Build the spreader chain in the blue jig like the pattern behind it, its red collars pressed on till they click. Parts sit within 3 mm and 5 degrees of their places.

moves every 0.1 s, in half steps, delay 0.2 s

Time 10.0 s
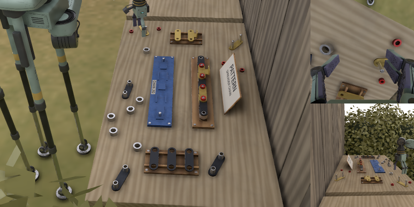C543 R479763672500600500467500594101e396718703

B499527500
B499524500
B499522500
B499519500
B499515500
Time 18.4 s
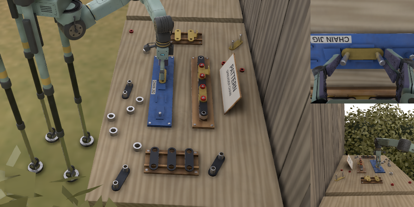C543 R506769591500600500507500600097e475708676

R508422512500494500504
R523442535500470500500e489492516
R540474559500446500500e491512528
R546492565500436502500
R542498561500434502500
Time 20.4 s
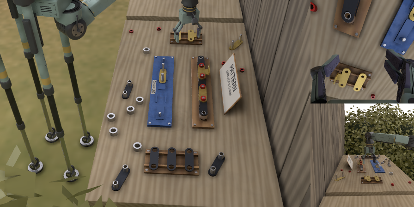C543 R538753638500600500406500465101e464702689

R532544547502448500500
R519544529500472498500
R506534510500492498500
R500520502
hold
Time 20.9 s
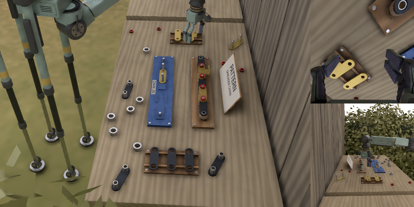C543 R547761650500600500434499425101e466705689

hold
hold
B504502500
B515507500
B529514500
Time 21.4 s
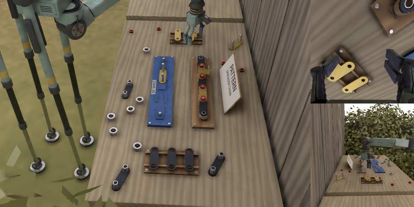C543 R547764651500600500434500425101e466706690

R506506502 B540519500
B547523500
B550525500
B547523500
B541520500
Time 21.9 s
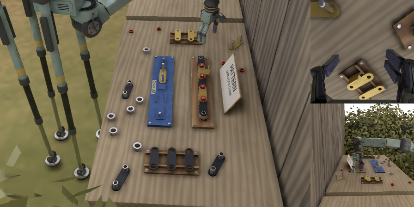C543 R568764656500600500434500425101e484706694

B530514500
B515507500
hold
hold
hold
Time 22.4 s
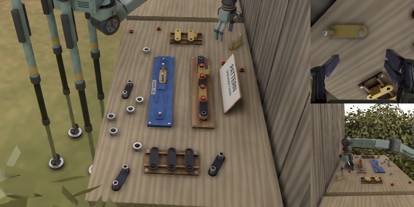C543 R586764661500600500434500425101e505707699

hold
hold
hold
R504486500
R512476500
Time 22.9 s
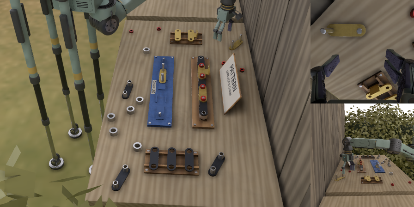C543 R585764660500600500434500425101e504706699

R536474497
R564482496
R576502494
R570518494
R540528497
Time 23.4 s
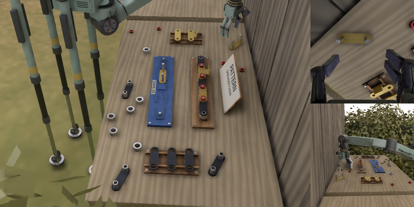C543 R596759660500600499434499425101e510707692

R512530500
R502520500
hold
hold
hold
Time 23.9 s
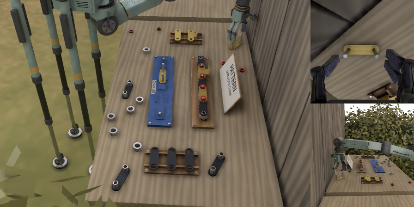C543 R603765659500600500434500425101e516713682

R500508500
R500520500
R500530500
R498532502
R498528502
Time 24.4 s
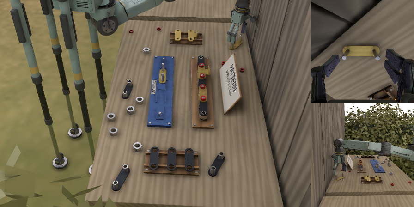C543 R603767659500600500434500425101e516714683

R500518500500500500473
hold
hold
R500500500
hold
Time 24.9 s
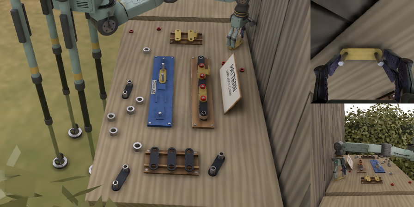C543 R603772659500600500434500425090e516716684

hold
hold
hold
R500498500
R500486500
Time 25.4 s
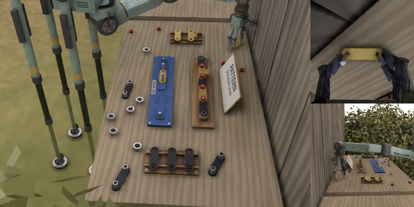C543 R603772659500600500434500425086e516716684

R498466498
R494436492
R485414484
R469406467500498500500
R452410449500494500500
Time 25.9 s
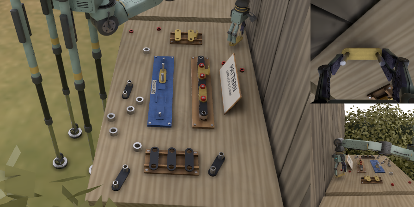C543 R602763658500600500434500425086e516713683

R436428432500490500500
R425452422500488502500
R419472415500486502500e481480517
R417486413498484502500e489494516
R417494411498484502500e498506510
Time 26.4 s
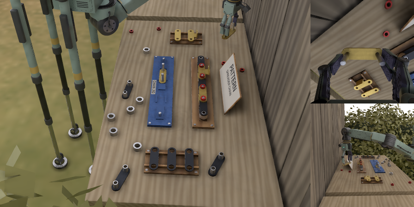C543 R586744641501600501440501420086e509699685

R417498413500484502500e500502502
R417502411500482502500e504500492
R417500411498482500500e512508488
R415500409498482500500e511504480
R417500413498482502500e511494470
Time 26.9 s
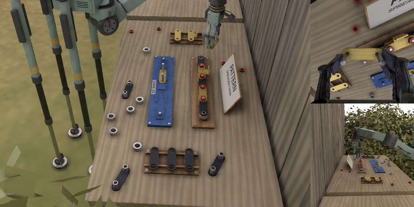C543 R563743617501600501454501411086e508698687

R417500411498482502500e521506461
R419498413500482502500e521504455
R417500411500482502500e520500447
R417498411498482500500e524508441
R419498413498484500500e518500435
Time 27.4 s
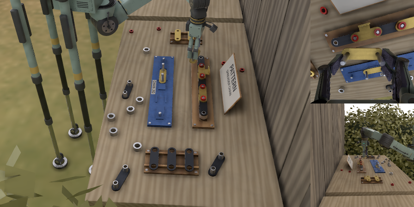C543 R540743592500600501470501404086e512699678

R419502413500484502500e512492430
R417508413500484502500e519510419
R417516413498486500500e517514419
R425538420498486500500
R434558430500488500500
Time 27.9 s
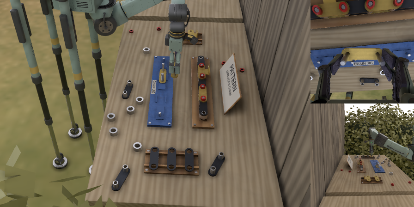C543 R518744568500600501486501401086e517699659

R454574451500492500500
R473582469498496500500
R488566486
R496542498
R500520502
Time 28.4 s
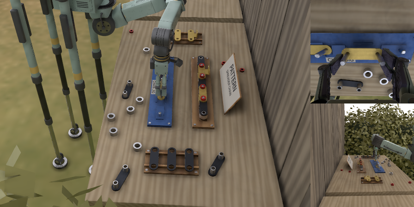C543 R504762554500600500493500400086e520703643

hold
R502498500
hold
hold
hold
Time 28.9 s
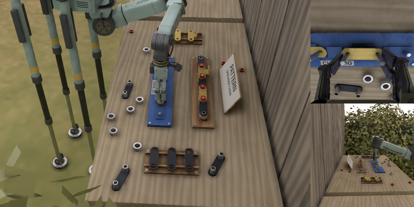C543 R504766554500600500493500400086e521706643

R500502500500498500500
R500506500
R500508500
R500510500
R500510500
R500508500
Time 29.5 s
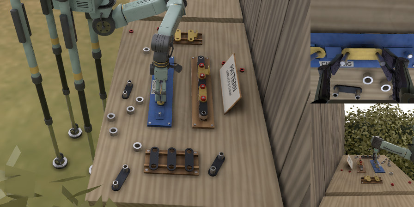C543 R504768553500600500494500400086e521706642

R500506500
hold
hold
R500502500500500500511
hold
hold
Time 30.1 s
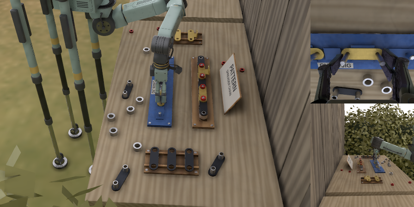C543 R504769553500600500494500400086e521707642

hold
R500492500
R500476500
R498454502
R492432504e498494498
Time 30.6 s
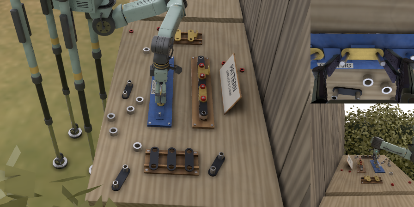C543 R504769553500600500494500400097e521707642

R478434509500516500460e504512496
R459462517500542500460e504514498
R445486522502560500460e504512500
R445496522502566500460e506516498
R451500520500566500461
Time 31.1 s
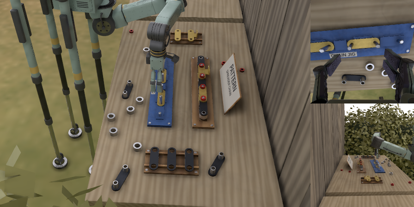C543 R499755556500600499480499402093e521706643

R457500517500566502500
R457500517502564502500
R457502517502564500500
R457502517500566500500
R457504517500564502500e498494498
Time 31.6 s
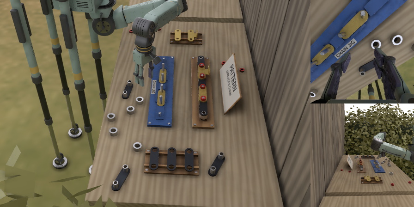C543 R486755561500600500426500433050e522711642

R455508517502564502500e498490498
R455512519500564500500e502512488
R455524517500564500500
R459540517500558500500
R468546513500540500500
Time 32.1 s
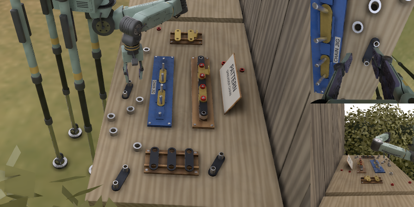C543 R473756566500600500401500489046e522712640

R484544507500518502500
R496530502
hold
R500502500
hold
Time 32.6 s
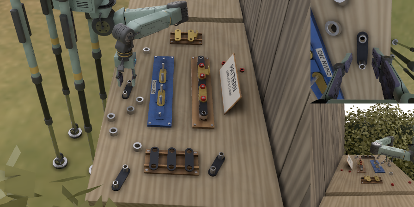C543 R466767569500600500402500520046e524720637

hold
R500510500
R500520500
R498532500502502500500
R498536500
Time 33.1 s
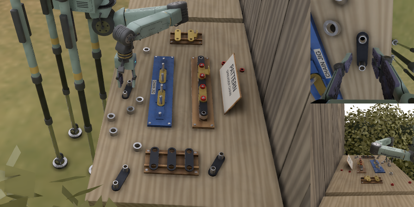C543 R466769569500600500402500520046e524720637

R500530500
R500520500498500498473
R500510500
R500502500500500500500
hold
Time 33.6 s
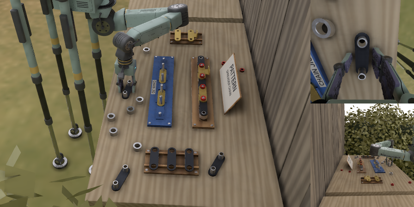C543 R466776569501600500402500521045e525724637

hold
hold
hold
hold
R500498500
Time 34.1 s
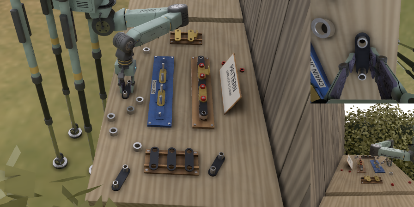C543 R466776569500600500402500521032e525724637

R500484500
R502464500
R512438500
R526418501500498500500e493450524
R556422506500494500500e489444546
